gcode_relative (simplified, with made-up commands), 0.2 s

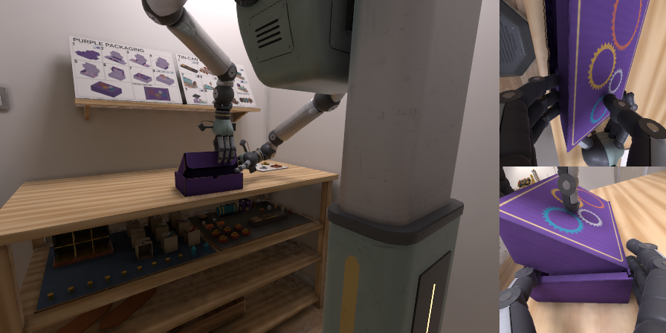R 587 -107 862, -7 96 -28, 99 2 -16, 109, tips 0 -63 146, 23 63 147, 0 63 147, -23 65 147. L 551 -52 927, 12 -1 -99, 99 -11 12, 55, tips 0 36 145, 23 -36 147, 0 -36 147, -23 -36 147. Base. Camera -278 398 1059, 80 -57 -18, -58 -82 1

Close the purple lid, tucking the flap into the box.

T1 G91 G1 X1.4 Y-8.2 Z7.4 A0.2 B1.1 C6.0 S105.1
T2 G91 G1 X0.7 Y1.1 Z-1.3 A0.1 B-0.3 C0.4 S51.3
T2 M100 (middle) 0.0 1.3 -0.3
T2 M100 (ring) 0.0 0.9 -0.1
